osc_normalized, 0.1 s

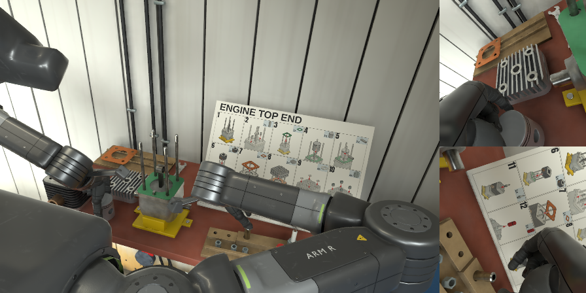R 470 -246 88, 13 -48 -87, 96 27 0, 15, tips 15 25 124, 16 68 125, 7 43 74, -10 40 66, -21 39 60. L 439 136 39, 2 1 -100, -94 -34 -2, 44, tips 15 -6 125, 15 -87 126, 6 -43 70, -10 -41 61, -22 -40 54. Base. Camera -107 -326 633, 82 23 -52, 30 -95 5

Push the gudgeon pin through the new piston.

[0.000, -0.002, 0.000, 0.000, 0.000, 0.000, 0.68, 0.000, 0.000, 0.000, 0.000, 0.000, 0.000, 0.000, 0.000, 0.000, 0.000, 0.000, 0.000, 0.000, 0.000, 0.000, 0.001, -0.002, 0.012, -0.014, -0.013, -0.083, 0.07, 0.000, 0.000, 0.000, 0.000, 0.000, 0.000, 0.000, 0.000, 0.000, 0.000, 0.000, 0.000, 0.000, 0.000, 0.000, 0.000, 0.000, 0.000]
